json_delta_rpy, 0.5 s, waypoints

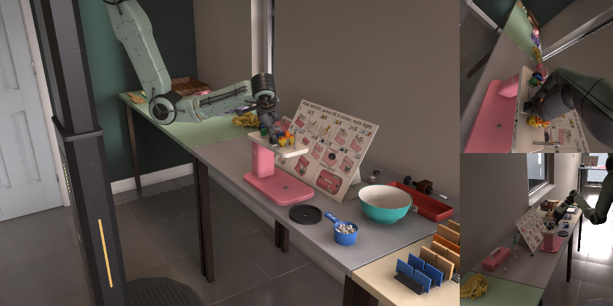R 500 -222 1035, 34 -3 -94, 40 91 11, 0, tips 18 44 149, 22 67 151, 8 54 76, -13 52 68. Base. Camera -298 -1374 1549, 44 81 -39, 87 -49 -3

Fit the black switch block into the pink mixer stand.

{"arm": {"position": {"x": 0.5, "y": -0.1, "z": -0.6}, "grip": 0.06, "thumb": {"thumb_x": 1.0, "thumb_y": -7.5, "thumb_z": 0.0}, "index": {"index_x": -1.0, "index_y": 7.8, "index_z": -0.9}, "middle": {"middle_x": 0.0, "middle_y": -4.0, "middle_z": 7.2}, "ring": {"ring_x": 0.0, "ring_y": -3.2, "ring_z": 8.2}}}
